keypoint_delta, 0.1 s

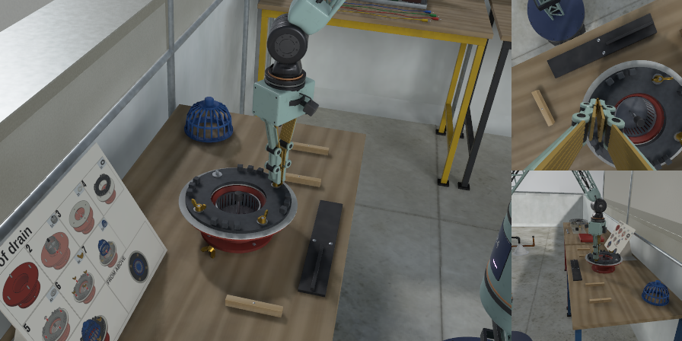R 95 798 1198, 1 100 0, -71 1 -71, 3. Base. Camera 931, 3 55 83, 100 -5 0

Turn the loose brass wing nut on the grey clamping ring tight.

R500500500514500514486500486 B500500500
